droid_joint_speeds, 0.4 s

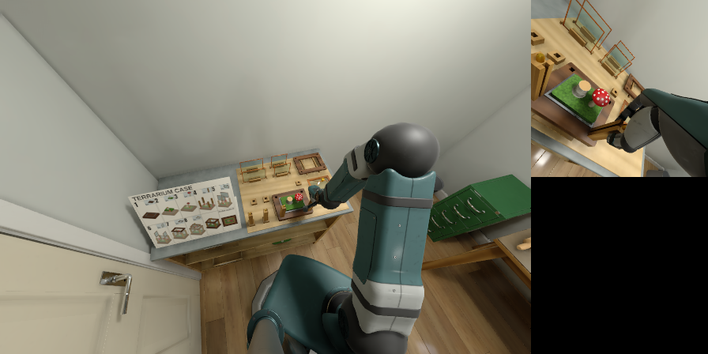R joints -25 41 131 -24 -12, 452 188 969, 0 -14 -99, 82 57 -8, 9, tips 14 30 124, 15 64 125, 7 45 63. Torso joints 816. Base. Head 28 56. Camera 3 207 1756, 49 27 -83, 48 -88 0

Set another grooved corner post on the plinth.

[0.00, 0.00, 0.00, 0.00, 0.00, 0.81, 0.001, -0.013, 0.001, 0.000, 0.009, 0.000, 0.000, 0.001, 0.016, 0.000, 0.000, 0.000, 0.000, 0.00, 0.00]
